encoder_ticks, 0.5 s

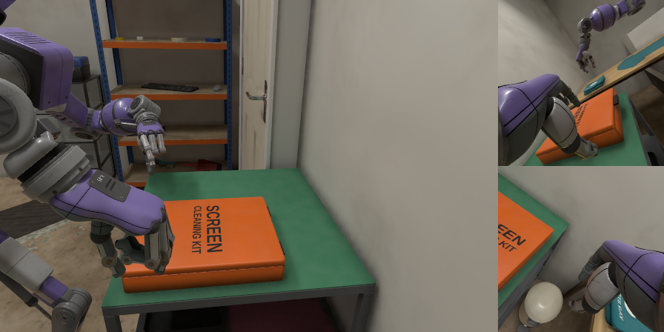R joints 115 64 -76 111 72 -68 33, 552 -234 172, 0 0 -100, 96 26 0, 20, tips 15 22 125, 15 71 126, 6 44 75, -10 40 66. L joints 11 49 17 134 101 -52 -44, 385 167 119, 29 -50 -82, -41 70 -58, 47, tips 15 -4 124, 15 -89 125, 6 -44 74, -10 -41 66. Torso joints 367. Base. Camera 724 -522 448, -12 91 -40, 99 14 2
3358,2780,1186,3308,2863,1279,2427,20,15,22,125,15,71,126,6,44,75,-10,40,66,2173,2608,2247,3569,3200,1462,1545,47,15,-4,124,15,-89,125,6,-44,74,-10,-41,66,367,0,0,2048

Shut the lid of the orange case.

3358,2780,1186,3308,2863,1278,2427,20,15,23,125,15,71,126,6,44,75,-10,40,66,2083,2590,2452,3578,3323,1358,1515,48,15,-5,124,15,-89,125,6,-44,75,-10,-41,67,367,0,0,2048
